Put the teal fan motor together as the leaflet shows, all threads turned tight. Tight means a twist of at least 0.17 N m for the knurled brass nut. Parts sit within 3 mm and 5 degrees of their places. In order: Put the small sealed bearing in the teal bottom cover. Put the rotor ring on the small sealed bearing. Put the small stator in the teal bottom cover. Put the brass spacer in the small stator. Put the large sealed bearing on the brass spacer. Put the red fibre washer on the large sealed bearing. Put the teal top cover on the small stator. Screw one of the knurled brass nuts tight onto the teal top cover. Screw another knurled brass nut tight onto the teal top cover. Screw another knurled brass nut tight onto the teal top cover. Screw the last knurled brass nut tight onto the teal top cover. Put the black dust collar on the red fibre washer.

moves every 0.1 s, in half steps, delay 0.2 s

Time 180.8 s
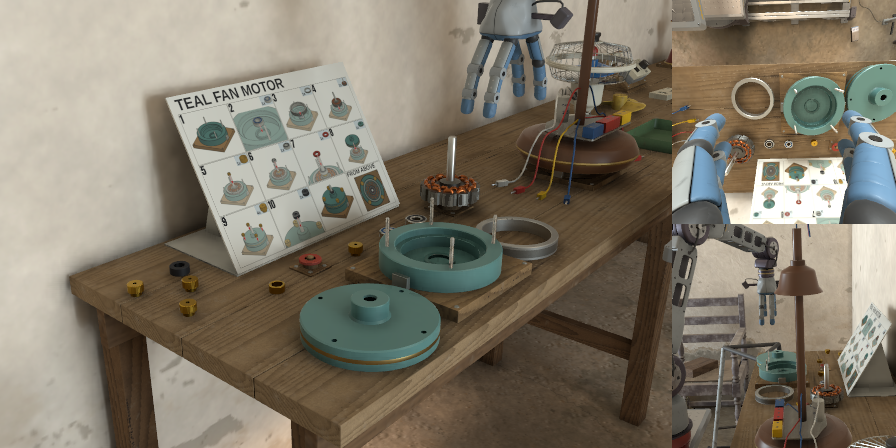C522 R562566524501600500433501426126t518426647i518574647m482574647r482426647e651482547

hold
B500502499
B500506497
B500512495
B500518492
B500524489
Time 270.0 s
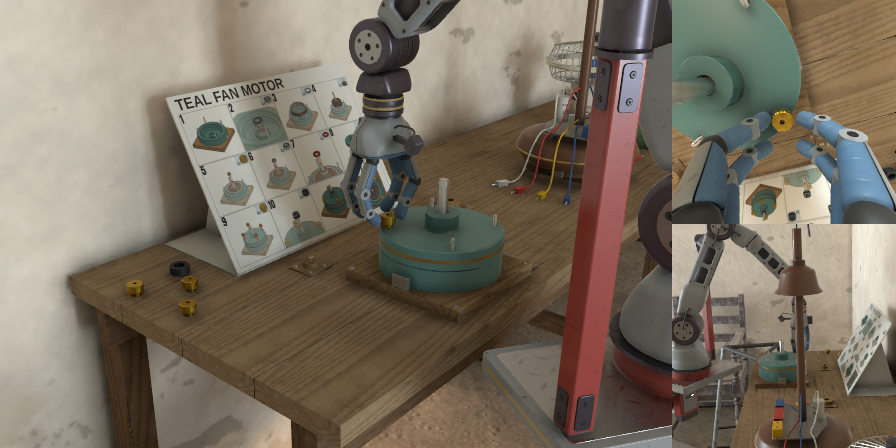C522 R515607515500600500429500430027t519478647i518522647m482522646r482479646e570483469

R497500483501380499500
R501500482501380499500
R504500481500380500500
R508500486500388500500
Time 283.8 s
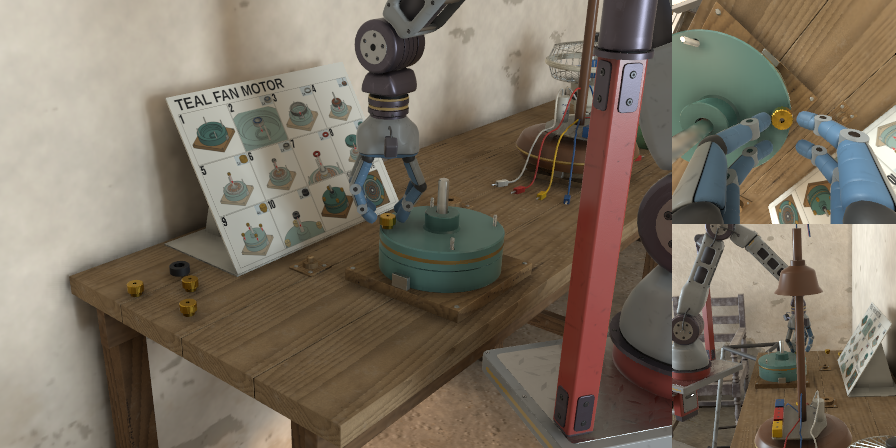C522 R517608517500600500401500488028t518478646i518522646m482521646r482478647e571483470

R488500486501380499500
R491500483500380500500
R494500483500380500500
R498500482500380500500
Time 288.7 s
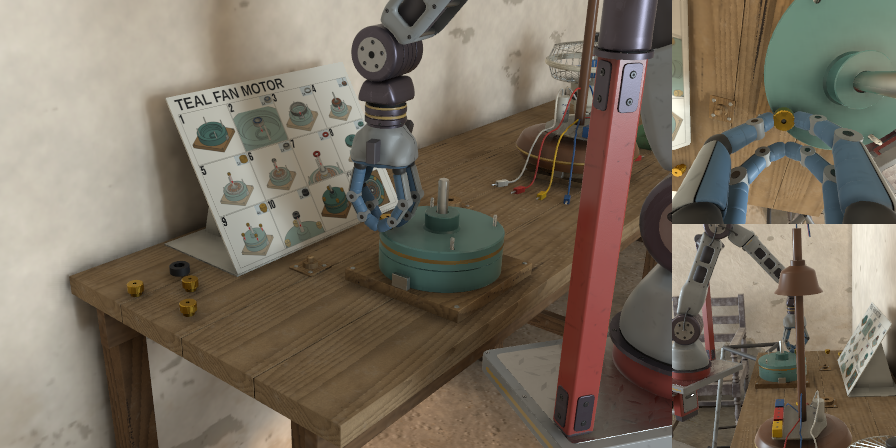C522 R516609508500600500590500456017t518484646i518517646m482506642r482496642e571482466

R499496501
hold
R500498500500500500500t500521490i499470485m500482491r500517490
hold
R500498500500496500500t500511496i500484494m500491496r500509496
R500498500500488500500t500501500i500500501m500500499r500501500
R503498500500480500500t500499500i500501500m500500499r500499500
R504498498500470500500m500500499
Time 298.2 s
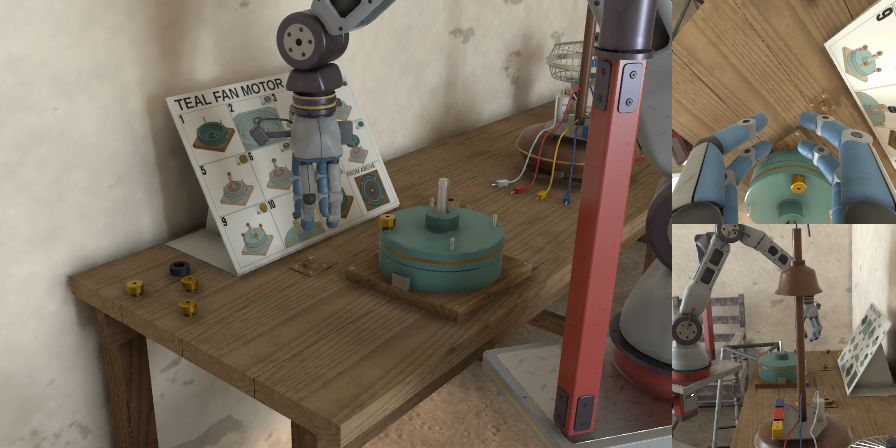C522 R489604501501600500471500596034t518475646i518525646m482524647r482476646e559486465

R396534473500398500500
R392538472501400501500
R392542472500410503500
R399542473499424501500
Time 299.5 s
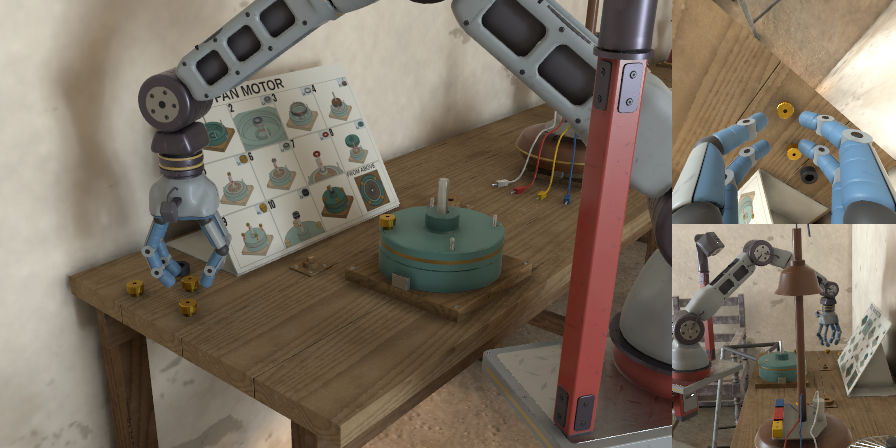C522 R446621489500600500400500503034t518475646i518525646m482525647r482475647e525512466

R496530502
R496542502
R499540501
R499530501
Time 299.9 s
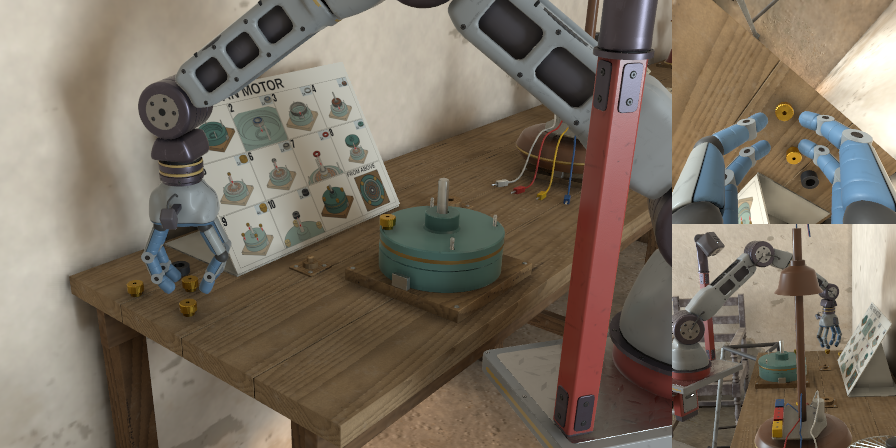C522 R446624489500600500400500504034t518475646i518525646m482525647r482475647e524514466

R499514501
R500506500
hold
hold
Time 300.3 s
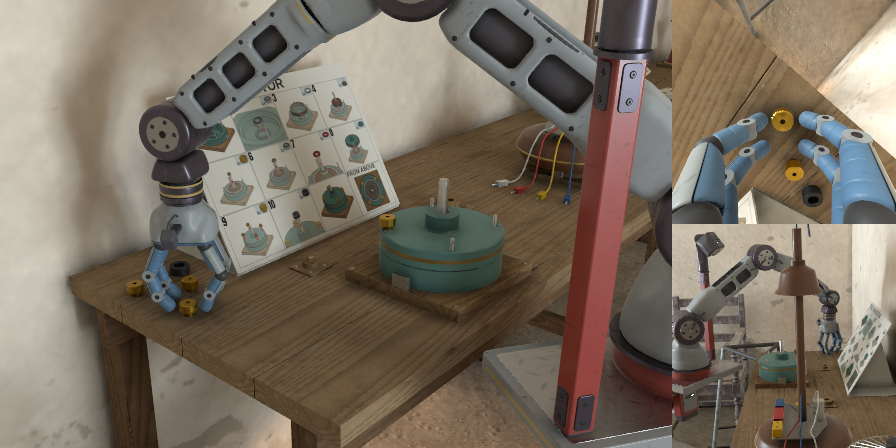C522 R445631489500600500400500504034t518475646i518525646m482525647r482475647e521517467

Rm500499500r500501500
R501500501t500504500i500496500m500495500r500505500
Rt500508500i500493500m500492500r500508500
Rt500510500i500490500m500490500r500510500
Rt500511500i500489500m500489500r500511500
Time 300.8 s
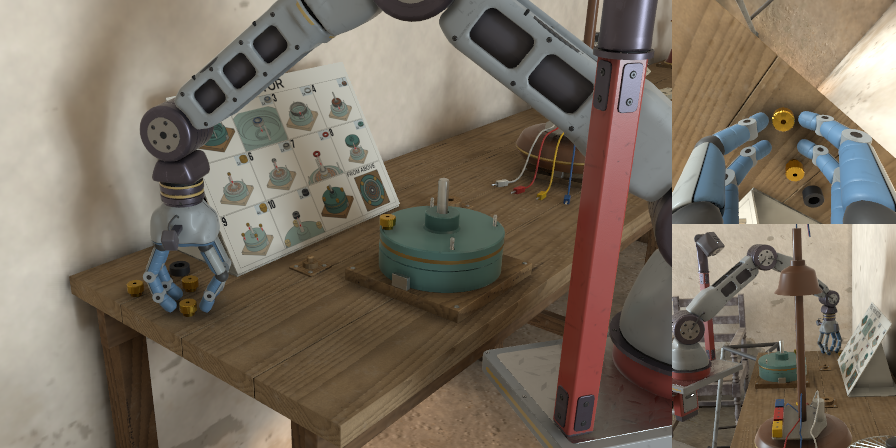C522 R445631489500600500400500504027t518479646i518522646m482521647r482479647e522517467

Rt500499500i500497500m500495500r500505500
Rt500502499r500501499
Rt500507497i500490496m500494497r500506497
Rt500514495i500483493m500486493r500514493
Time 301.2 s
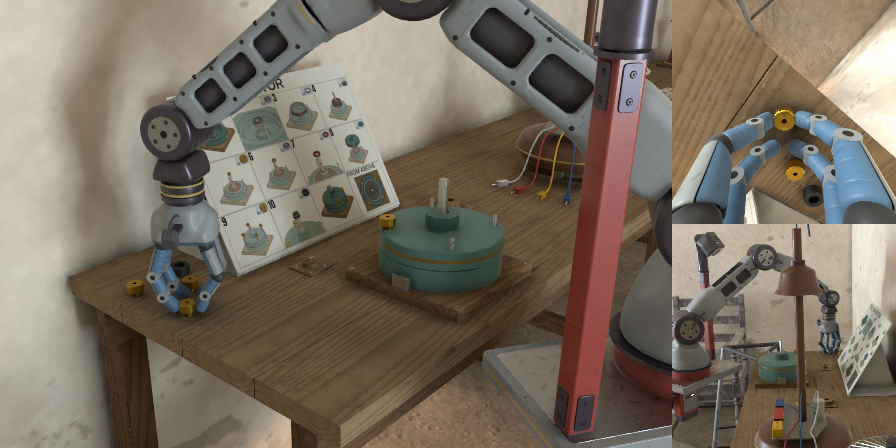C522 R445630489500600500400500504020t518482647i518518647m482512647r482488647e522517467

Rt500517493i500479491m500483491r500517492
R501496499m500488494
R506480500500498500500t500515494i500478491
R514460502500492500500m500489495
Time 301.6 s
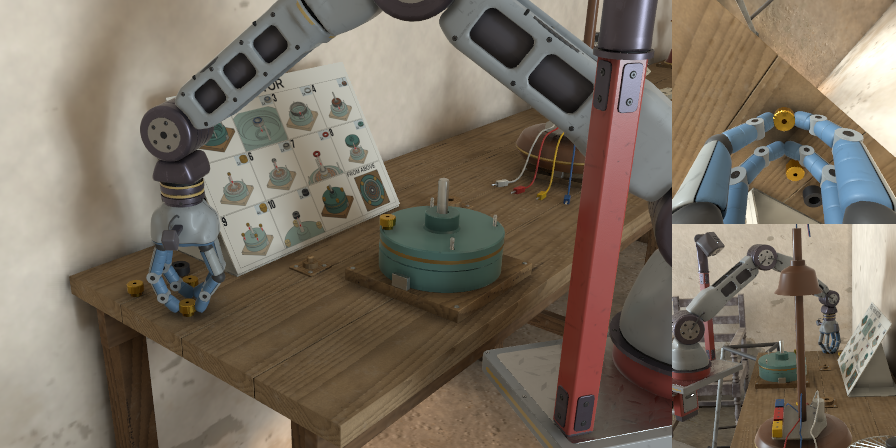C522 R445631489500600500400500504017t518484647i518518647m482506643r482494643e522517467

R541436509500480500500
R574422515500468500500
R601420521501456499500
R614430522501448499500
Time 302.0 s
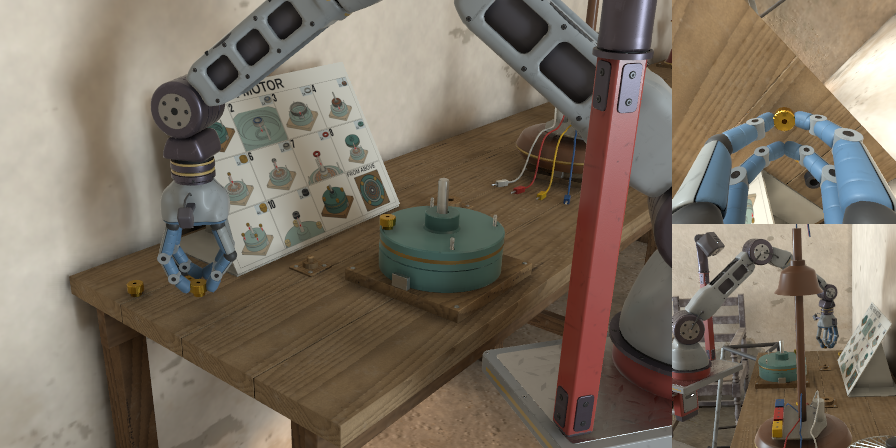C522 R454618491499600500401499490017t518484647i518518647m482506643r482494643e531506466

R621438523501442499500
R625444525500436497500
R625448525500432497500
R627448526500430497500
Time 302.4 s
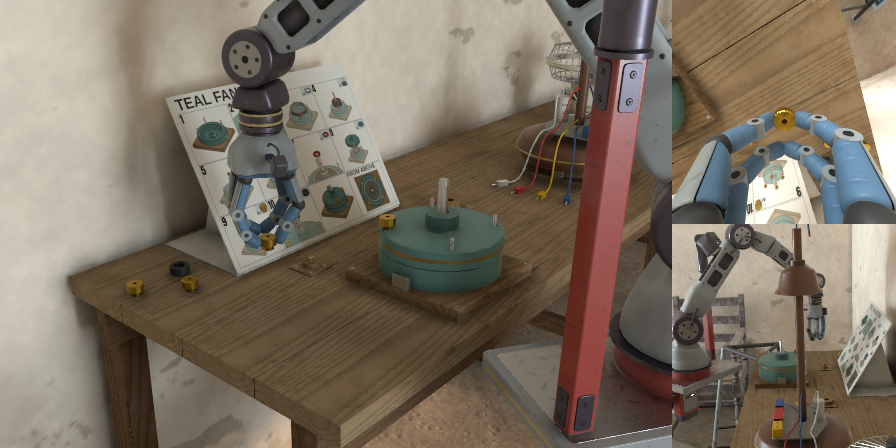C522 R479605497499600500413500450017t518484647i518518647m482506643r482494643e552490465

R627448526501428499500
R627450526501426499500
R625450525500428497500
R627452526500428497500
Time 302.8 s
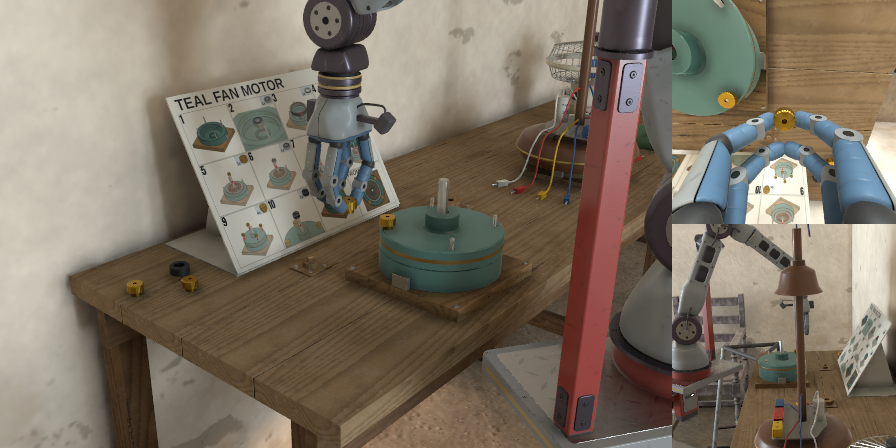C522 R503595502499600500444500417017t518484647i518518647m482506643r482494643e568482462

R630456526500432497500
R632464526500436497500
R630482526501442499500
R622506525501448499500
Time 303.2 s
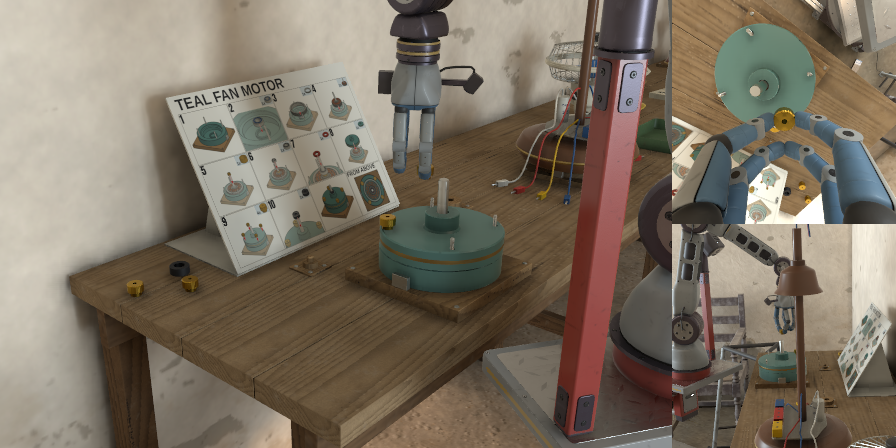C522 R533585508499600499497499400017t518484647i518518647m482506643r482494643e593475452

R597542520501456496500
R568568515501466496500
R537568510501478499500
R516552504501488499500
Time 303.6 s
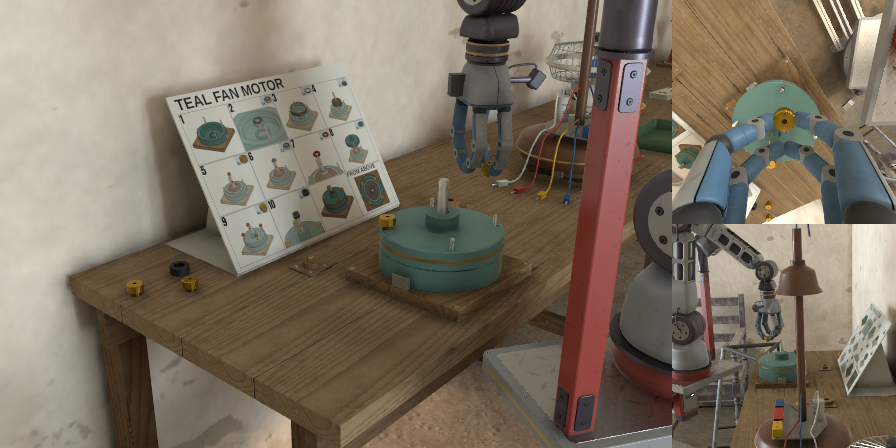C522 R552590512500600500527500404017t518484647i518518647m482506643r482494643e599475448

R504528501501494499500
R500510500
hold
hold
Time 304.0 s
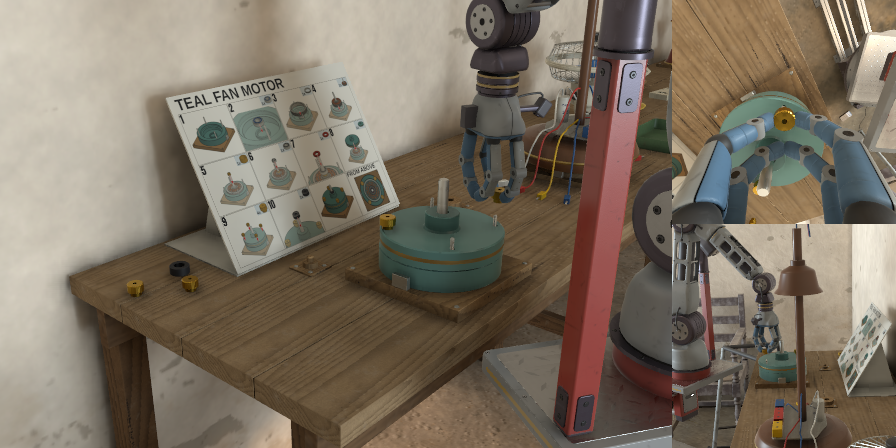C522 R556599513500600500535500406017t518484647i518518647m482506643r482494643e596475453

R499510501
R499522501
R497530500
R497532500
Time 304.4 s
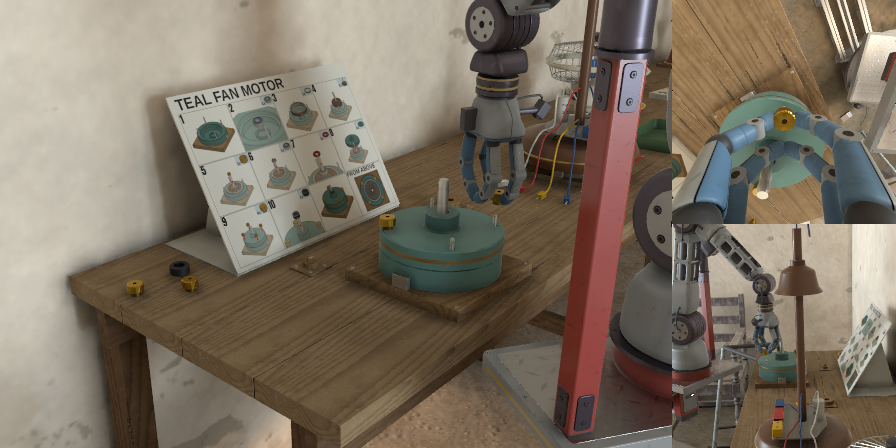C522 R555602513500600500535500406017t518484647i518518647m482506643r482494643e595475455

R499530501
R500522500
R500512500
hold
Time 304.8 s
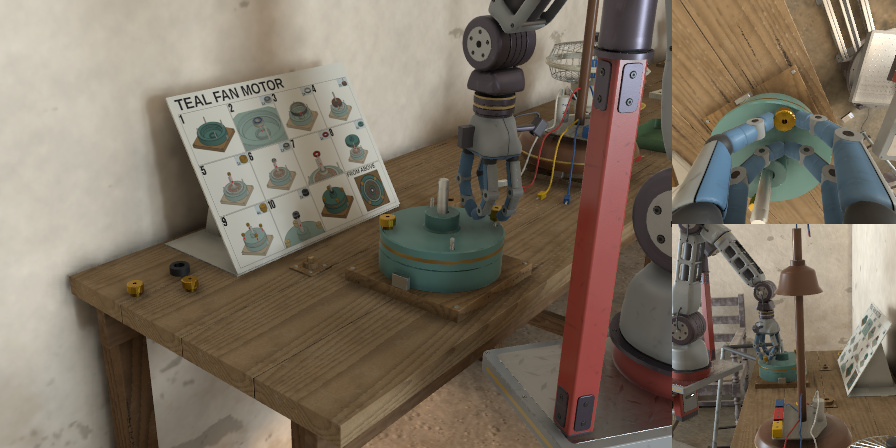C522 R555608513500600500535500406017t518484647i518518647m482506643r482494643e592476459

hold
R500500503500522500500
R499500507500548500500
R500500514500580500500
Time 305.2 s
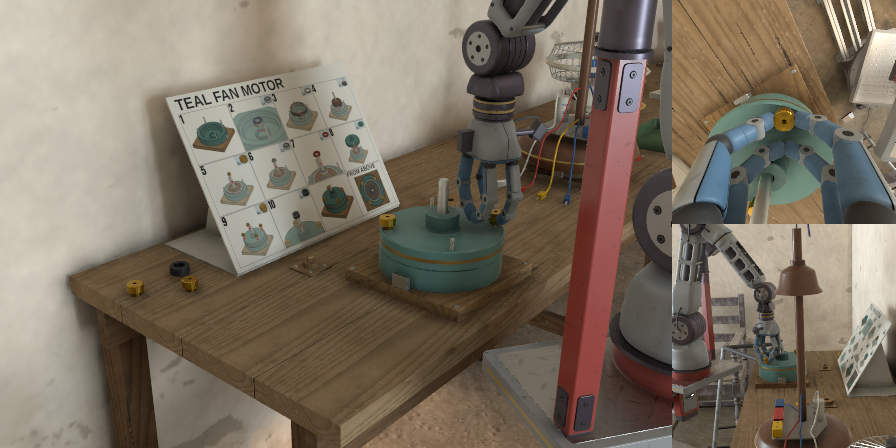C522 R555608513500600500533500406017t518484647i518517647m482506643r482494643e591476460

R503500517499604501500
R506500517499616501500
R509500517500620500500
R515500514500620500500
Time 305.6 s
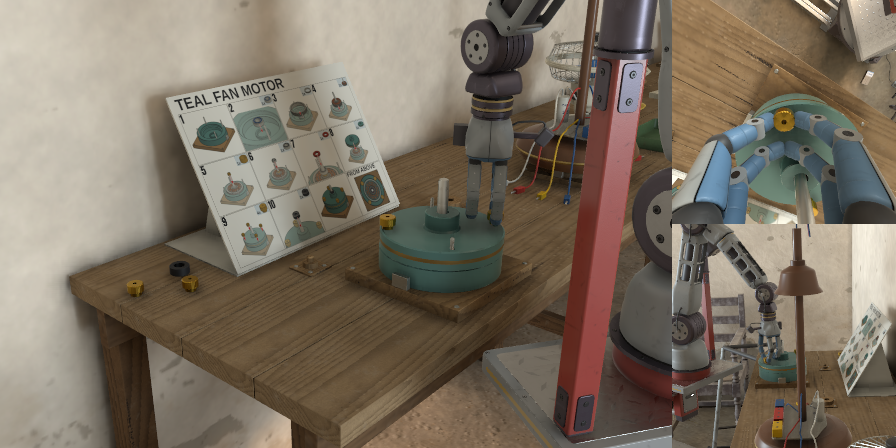C522 R555608516500600500472500404017t518484647i518517647m482506643r482494643e591477461

R517500511500618500500
R519500507500618500500
R519500504500618500500
R520500499500620500500
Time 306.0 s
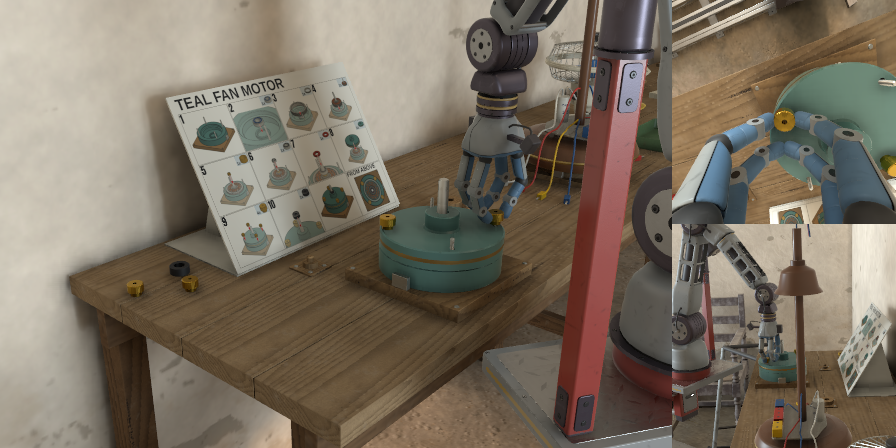C522 R558608519500600500408500460017t518484647i518518647m482506643r482494643e591477463

R518500495500620500500
R517500491501618501500
R515500487501618501500
R512500487499618501500
